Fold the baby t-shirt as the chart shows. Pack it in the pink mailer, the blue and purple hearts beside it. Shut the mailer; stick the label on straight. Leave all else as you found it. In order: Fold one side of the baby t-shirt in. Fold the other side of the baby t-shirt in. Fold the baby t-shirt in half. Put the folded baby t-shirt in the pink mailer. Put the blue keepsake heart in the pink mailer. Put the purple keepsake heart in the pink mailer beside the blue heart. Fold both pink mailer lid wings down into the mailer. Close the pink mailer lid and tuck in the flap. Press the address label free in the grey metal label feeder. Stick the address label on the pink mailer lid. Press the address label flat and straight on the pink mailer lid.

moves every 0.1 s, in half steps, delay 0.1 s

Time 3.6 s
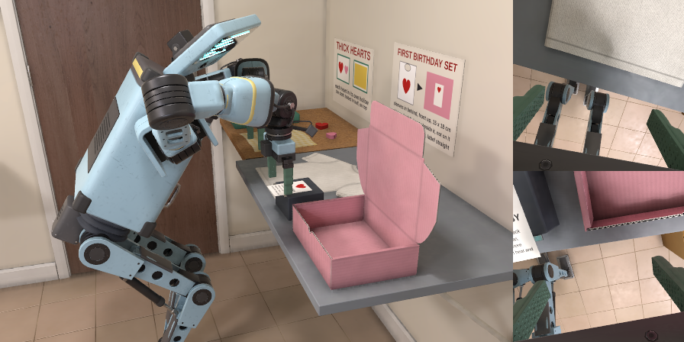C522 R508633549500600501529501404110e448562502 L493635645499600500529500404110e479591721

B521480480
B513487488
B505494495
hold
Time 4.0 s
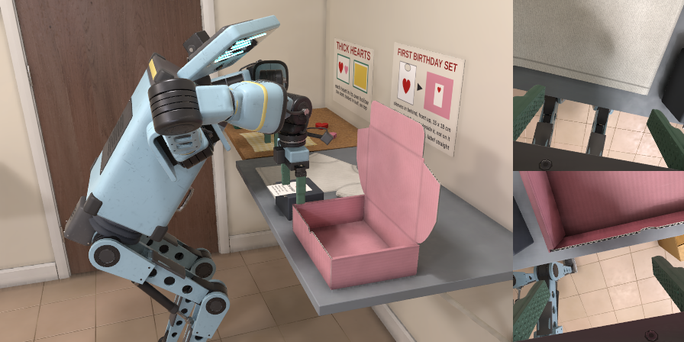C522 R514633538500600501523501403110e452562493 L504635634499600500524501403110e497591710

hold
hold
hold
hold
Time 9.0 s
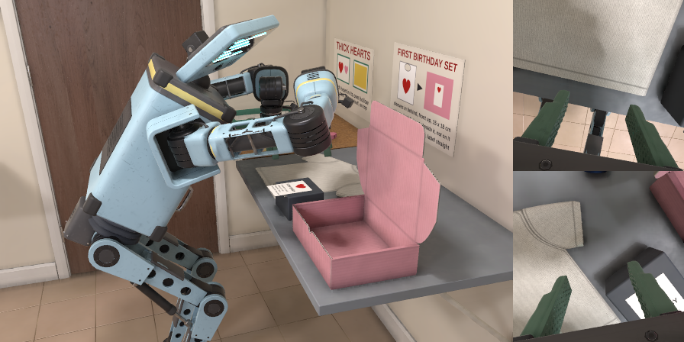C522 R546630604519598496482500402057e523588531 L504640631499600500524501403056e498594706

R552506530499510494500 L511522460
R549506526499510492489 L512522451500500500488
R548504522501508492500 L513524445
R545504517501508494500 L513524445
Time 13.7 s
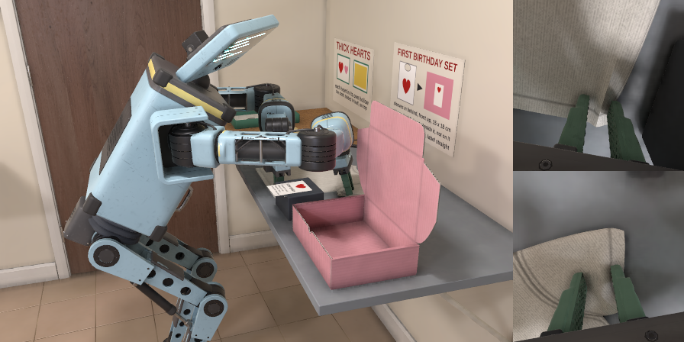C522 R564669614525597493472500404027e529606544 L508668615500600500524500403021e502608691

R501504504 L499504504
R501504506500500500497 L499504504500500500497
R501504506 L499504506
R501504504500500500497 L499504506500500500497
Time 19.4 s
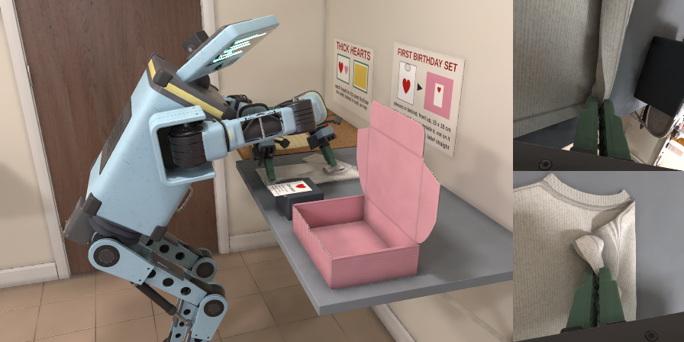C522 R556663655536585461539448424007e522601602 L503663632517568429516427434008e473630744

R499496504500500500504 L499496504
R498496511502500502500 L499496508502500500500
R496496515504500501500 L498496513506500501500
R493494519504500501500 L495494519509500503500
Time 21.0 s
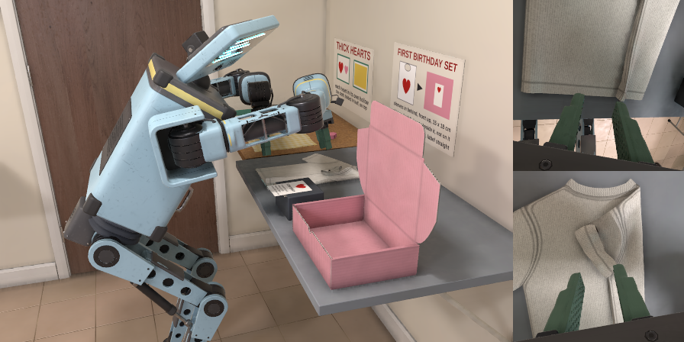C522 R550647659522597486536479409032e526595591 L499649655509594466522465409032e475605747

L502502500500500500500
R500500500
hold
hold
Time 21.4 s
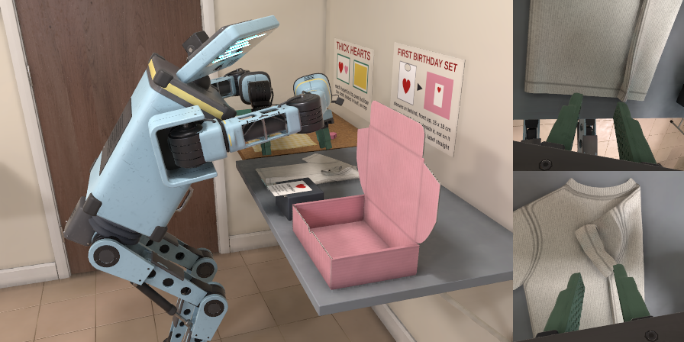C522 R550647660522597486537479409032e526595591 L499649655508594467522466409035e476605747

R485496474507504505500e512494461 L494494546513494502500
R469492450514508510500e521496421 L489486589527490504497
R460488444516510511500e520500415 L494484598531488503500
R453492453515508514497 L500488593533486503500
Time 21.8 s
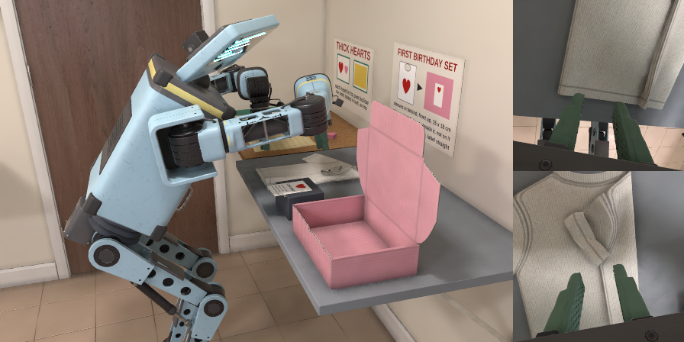C522 R546646653517598492534487407032e528595583 L497647667508597479527477407032e471602750

R449496464515508514500 L509490586533486503500
R442500471512508512500 L517494576531486503500
R430500480508508509500 L534496567520484501500
R419500487501506508500e500498490 L551498560510484496497
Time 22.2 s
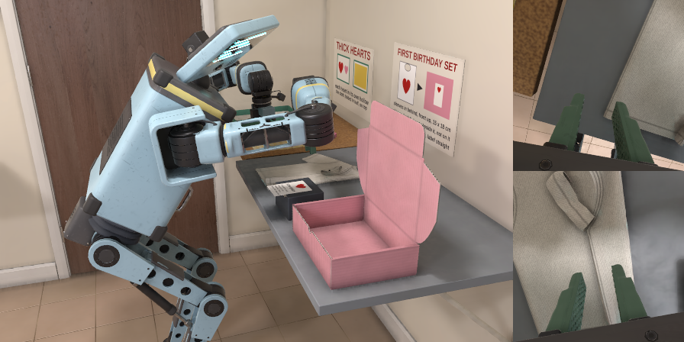C522 R534645645508600502528499404029e531597568 L500645685507600501538499407032e466597754

R410504493497504507500e499496506 L567500560507482493500
R406506498497504507500e499498516 L581500557507482491500
R415506502499504506500 L583500547505482491500
R427506510499504506500 L579502535505482491500e516498489
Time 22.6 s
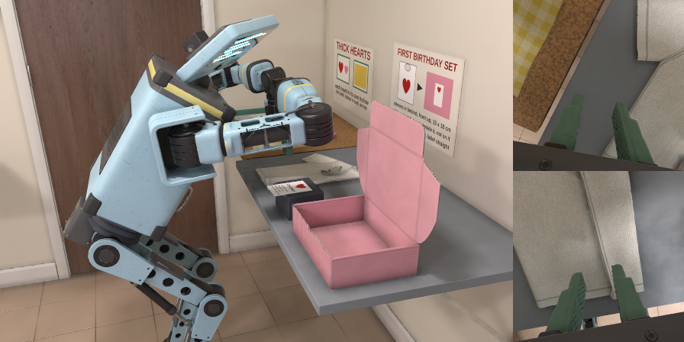C522 R513646644503600501525500403029e531597568 L516645697512599507550500413031e464598755

R443510524 L571506522505484491500e527496479
R455514534 L565510511507484491500e530500477
R461520547 L560518498505484493500e534504474
R464526561 L557526488505486493500
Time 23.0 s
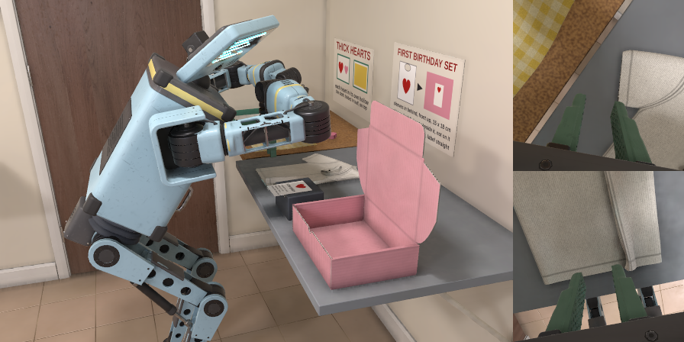C522 R501648650501600500524500403029e530597577 L531646702516598513561500421029e470598751

R468534572 L553534479505486493500
R472532574 L548534474505486493500
R483520545 L527522481503492495500
R494506515 L509508492
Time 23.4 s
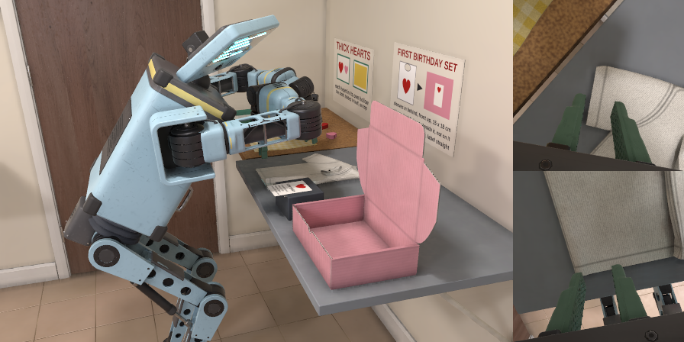C522 R494655665500600500524500403029e526601593 L542654697518597518569501427029e479600743

hold
hold
R501518504 L504520499
R497536509 L508538501
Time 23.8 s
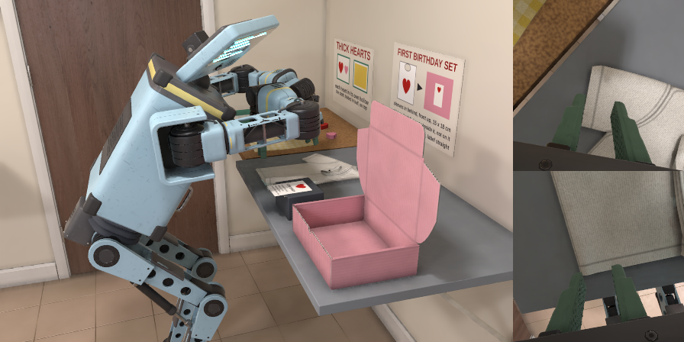C522 R494655665500600500524500403029e525601595 L542654697519597518569500428029e480601742

R496542511 L508544501
R497536509 L506538499
R499530506e497510507 L504530499
R498524502 L504524499
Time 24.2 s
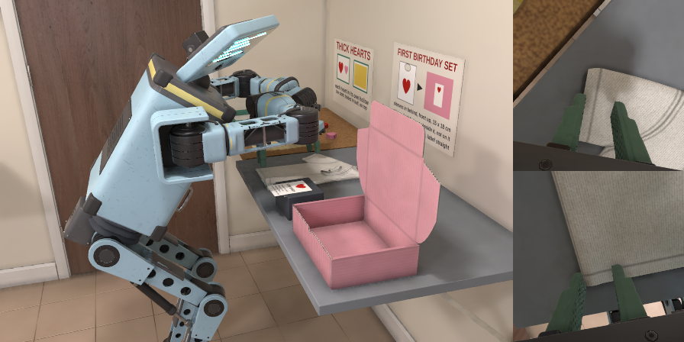C522 R494664667500600500524500403029e525606597 L544663697518597518569500428029e481605742

R498520500 L502518500
R500516500 L500516500
R500512502 L500512500
R500510500 L500510500
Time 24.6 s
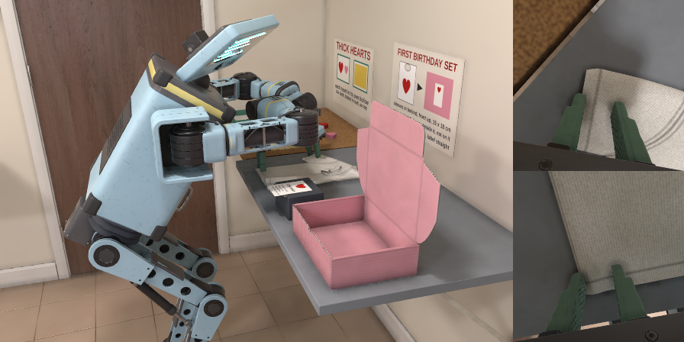C522 R493668668500600500524500403029e525608597 L544667697518597518569500428029e481607741

R500508500 L500506498500500500497
R502506500500500500497 L500508500500500500509
R500504500500500500496 L500508500
R500504500500502500509
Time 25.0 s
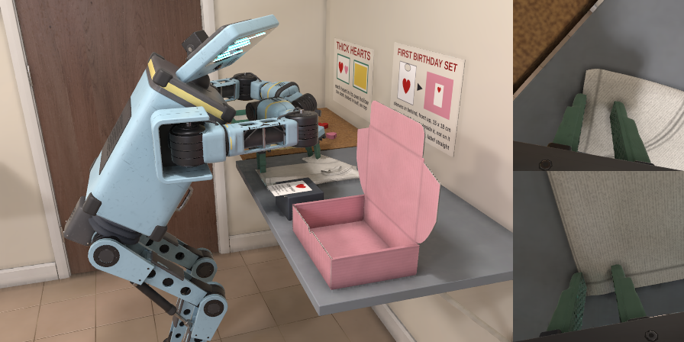C522 R493669668500600500524500403025e524608597 L544667697519596518569500428027e481608741

hold
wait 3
R502504498 L500506500
R502506498500498500496 L502504500500500500496
R502506498 L502504498
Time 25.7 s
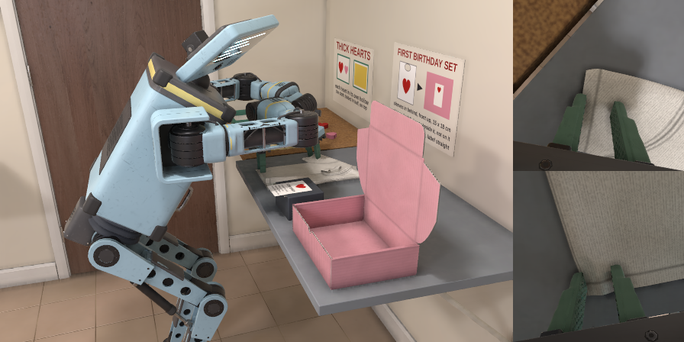C522 R493669668500600500523500403027e525609597 L544667697519596518569500428027e481608741

R501506496498500500492 L502504498498500500496
R501506496 L504504497
R501506496500500500497 L504504497500500500496
R503506493 L503504495e505494495
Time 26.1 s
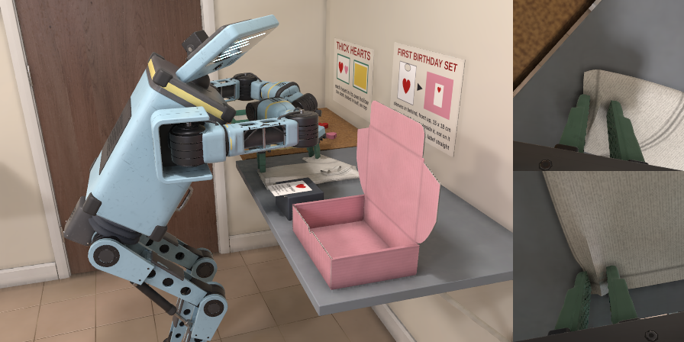C522 R493669667500600500524500403016e525609597 L545667696519597518569500428016e481608741

R503506493500500500497 L504504497500500500496
R503506493 L504504497
R501506496500500500494 L504504497500500500494
R501506494500500500494 L504504497500500500494
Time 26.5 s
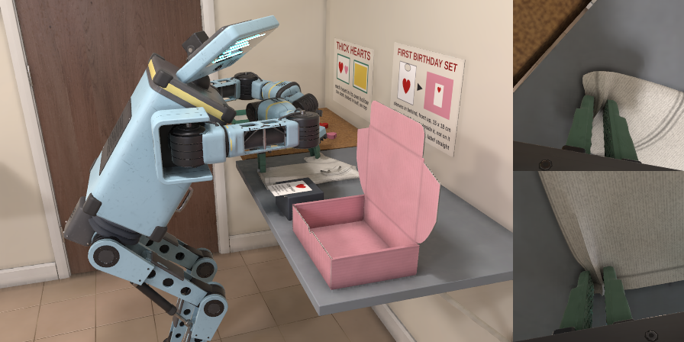C522 R494669666500600500524500403006e525609596 L545667696519596518569500428006e482607740

R503506493498500500495 L504504497
hold
R501506496
hold
hold
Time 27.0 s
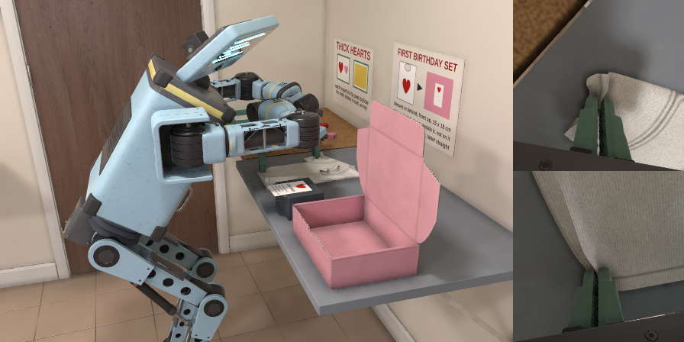C522 R494669665500600500524500403003e525609595 L546667695519596518569500428004e483607739

R502506498500500500500
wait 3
L500504498e502512498
Le498528500
Le500538498
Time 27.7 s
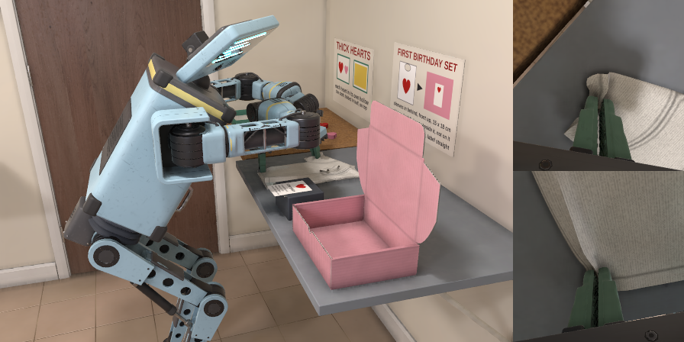C522 R494669665500600500524500403003e526609595 L546667695519596518569500428004e483608739

Le498542498
Le497542496
R500502498502500500500 L502498500502502502500e501530494
R500494498508500501500 L501482496507506503500
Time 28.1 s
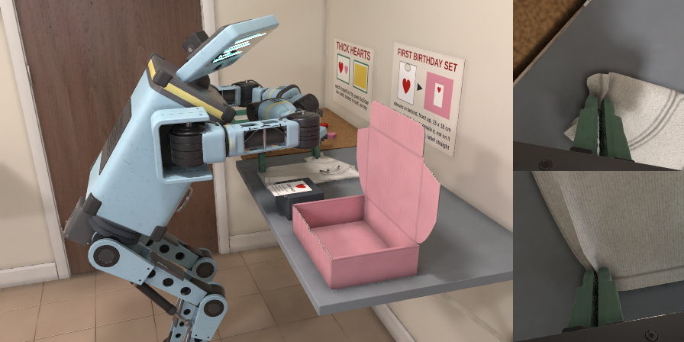C522 R494669665500600500524500403003e526609595 L546667695519596518569500428004e482616739

R499486496513500504500 L503468491511510504500
R499482494515500504500 L506464485511512504500
R499486492515500504500 L505468483511512504500
R499488494515500504500 L507470481513512504500
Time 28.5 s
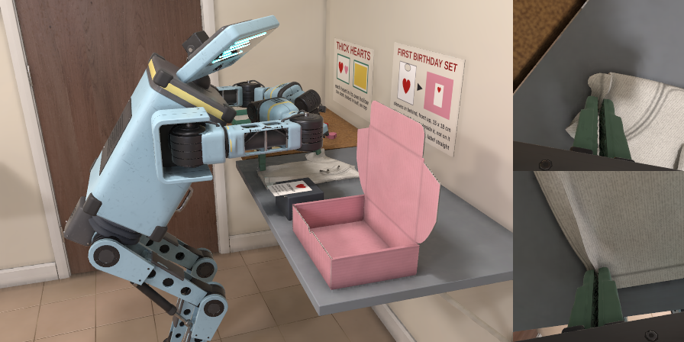C522 R494666665499600509523509403002e527609590 L547662693518596523564506423004e485615736

R501490494517500505500e508500466 L508472476513514504500
R500490490519500505500e511504456 L509474470515518506500e524470463
R502492486519500505500 L510474464517520507500e529464455
R502492486521500505500 L511476456516520509500e529468446
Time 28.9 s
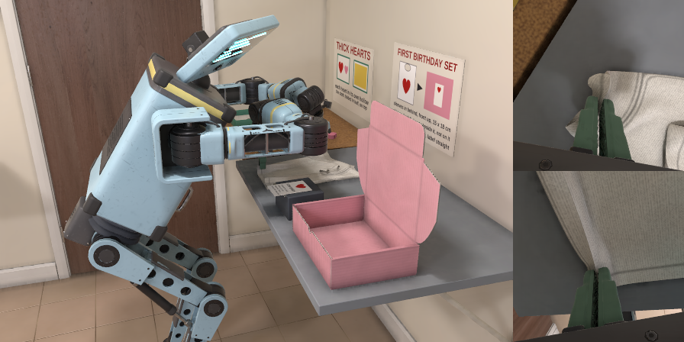C522 R494664663495598521523522405002e530610581 L548655688517594530554517418004e490609729

R502492486521500506500 L512478453516520509500
R502496486519500507500 L514482453518520509500
R504500487519498505500 L511492456518520509500
R502500489519498505500 L509498458516518509500
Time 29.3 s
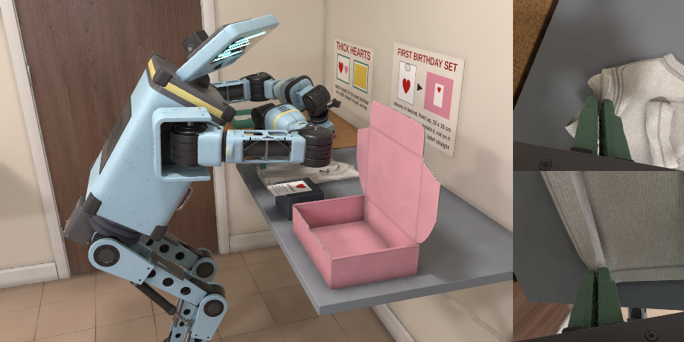C522 R494662660491593536521537410002e531614569 L551651678516590540539531413004e496604716

R503500491519500505500 L510504462514516512500
R503504491519500503500 L508508462516516511500
R503504491517500503500 L508510464516516511500
R501504492517500505500 L506510466516516511500
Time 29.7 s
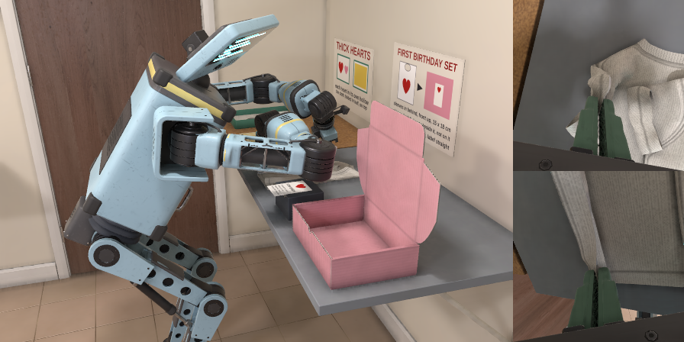C522 R495662657489586549520550416002e530619559 L553651669515586548524544414004e500603704

R501506494519500505500 L505512471514514512500
R503506493519500505500 L505514473514512512500
R503506493517500505500 L506516475514512510500
R503504493517500505500 L504516475514510510500
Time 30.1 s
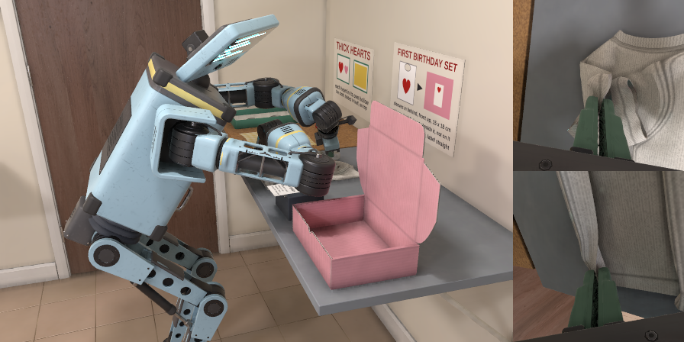C522 R495663656486578560518562424002e528625550 L555654662512582557510556418004e501604692

R503504493519500503500 L503518479516510509500
R503506495519500503500 L503518479516510509500
R501506496515500504500 L503516483512508508500
R502502498 L501508494505504505500
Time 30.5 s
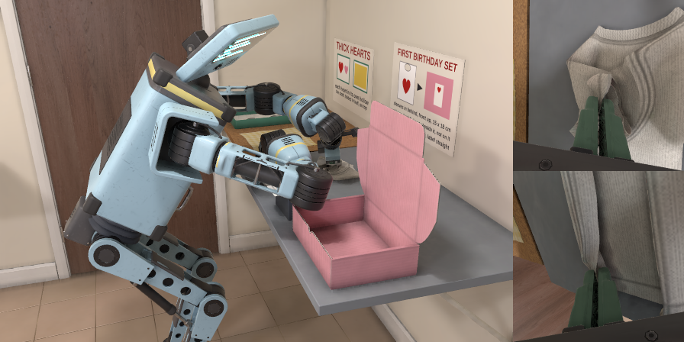C522 R496664654484569570516572433002e524631541 L555658657511576565499565424004e501607680

Re504494497 L500502500
hold
hold
hold
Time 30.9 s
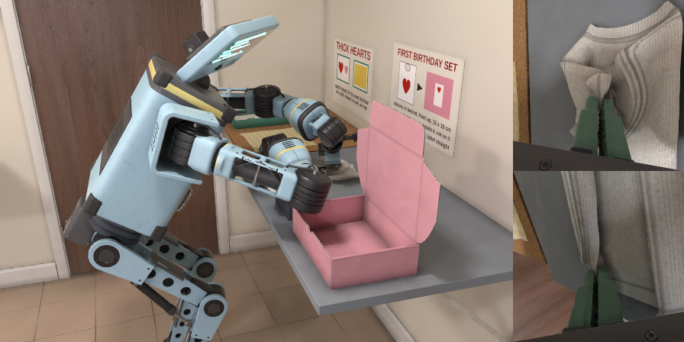C522 R496665654483567572516574435002e524631539 L556659656510574566496567426004e501608678

hold
hold
hold
R499502496 L495504493500500502500
R501502494 L487508486500502502500e499516496
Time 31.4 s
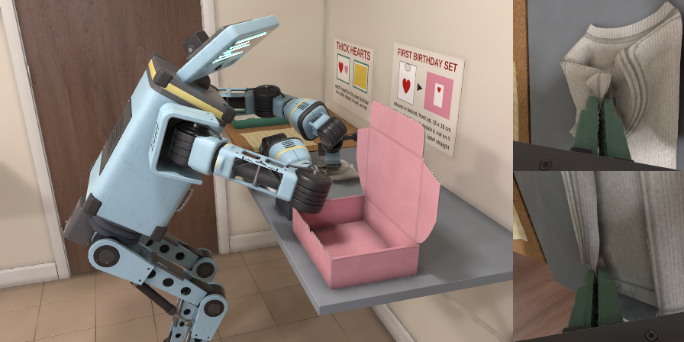C522 R496664654483567572516574435002e524631539 L556659656510574566497567426004e501608678

R501502494 L487508484498504502500e501518496
R501500496500500500510 L492504489499504504507e501512494
R502500498500500500508 L497502494500502502500
R500498498500500500508 L499500496500500500511
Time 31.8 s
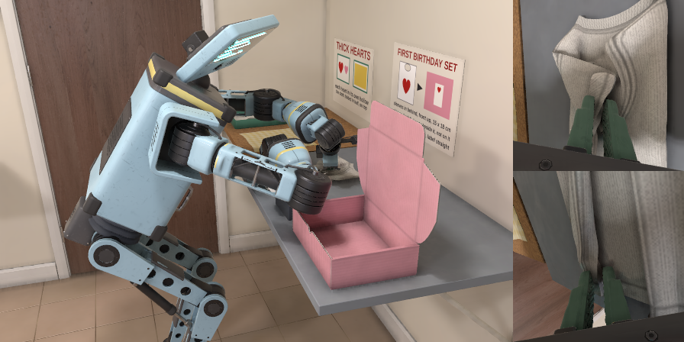C522 R496665653483567572516574435012e524631538 L553660653510575565493566425011e501610677

R500496498
R502496498498500500506
R503496493492500499500 L501496494493500497500
R502494487485500496500 L504492487487498496500e501486508
